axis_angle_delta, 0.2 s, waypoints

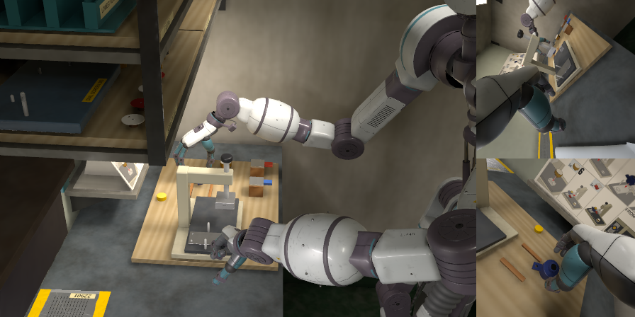R 709 -472 88, 1 0 -100, 100 3 1, 72, tips 21 12 154, 30 105 155, 6 104 155. L 717 135 151, 49 -12 -86, 6 99 -10, 43, tips 21 -15 153, 21 -102 155, 8 -55 93. Base. Camera 864 1218 1137, -15 -84 -52, -99 17 2

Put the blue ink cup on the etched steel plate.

right position: 0.0 0.0 0.0; rotation: -0.06 -0.08 -0.99 0.4; gripper: 7.3; thumb: 0.0 0.0 0.0; index: 0.0 0.0 -0.1; middle: 0.0 0.1 0.0
left position: 0.0 0.0 0.0; gripper: 4.3; thumb: 0.0 0.0 0.0; index: 0.0 0.0 0.0; middle: 0.0 0.0 0.0
base: 0.0 0.0 0.0
